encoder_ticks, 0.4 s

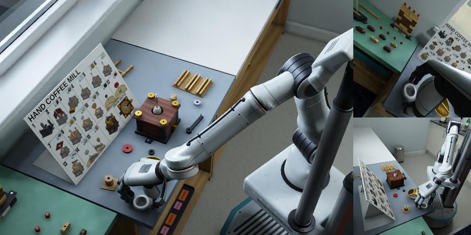R joints -74 13 112 -58 43 70, 305 536 27, 0 0 -100, 90 44 0, 69, tips 21 21 176, 34 112 178, 9 112 178, -14 57 94, -30 55 85. Torso joints 346. Base. Camera -442 979 1389, 52 -42 -74, -63 -78 -1
1211,2194,3326,1385,2542,2847,69,21,21,176,34,112,178,9,112,178,-14,57,94,-30,55,85,346,0,0,2048

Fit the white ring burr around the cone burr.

1211,2194,3325,1384,2543,2847,58,21,27,176,34,107,178,9,107,178,-14,57,94,-30,55,85,346,0,0,2048
